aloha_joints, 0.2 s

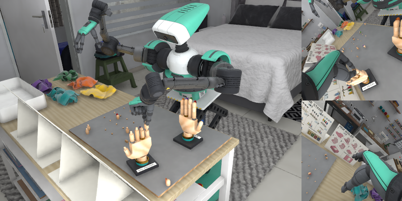R joints 118 63 -49 104 -96 113 -144, 461 -301 1193, 0 -1 -100, 100 0 0, 96, tips 15 -12 123, 21 106 124, 4 106 125, -13 107 122, -28 104 102. L joints 120 44 -95 62 137 -96 -80, 570 225 1013, -1 -4 -100, 25 97 -4, 0, tips 15 -35 124, 16 -53 126, 7 -45 62, -10 -43 56, -22 -42 51. Torso joints 160. Base. Camera 1127 875 1512, -60 -67 -44, -72 69 -6
[2.097, 0.773, -1.665, 1.088, 2.397, -1.673, -1.398, 0.00, 0.015, -0.035, 0.124, 0.016, -0.053, 0.126, 0.007, -0.045, 0.062, -0.010, -0.043, 0.056, -0.022, -0.042, 0.051, 2.063, 1.094, -0.852, 1.807, -1.671, 1.969, -2.517, 1.00, 0.015, -0.012, 0.123, 0.021, 0.106, 0.124, 0.004, 0.106, 0.125, -0.013, 0.107, 0.122, -0.028, 0.104, 0.102, 0.160, 0.000, 0.000, 0.000]

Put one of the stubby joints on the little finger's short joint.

[2.087, 0.778, -1.664, 1.096, 2.393, -1.664, -1.403, 0.00, 0.017, -0.045, 0.121, 0.018, -0.043, 0.122, 0.007, -0.045, 0.062, -0.010, -0.042, 0.056, -0.022, -0.042, 0.051, 2.063, 1.092, -0.853, 1.806, -1.672, 1.969, -2.517, 1.00, 0.015, -0.012, 0.123, 0.021, 0.106, 0.124, 0.004, 0.106, 0.125, -0.013, 0.107, 0.122, -0.028, 0.104, 0.102, 0.160, 0.000, 0.000, 0.000]
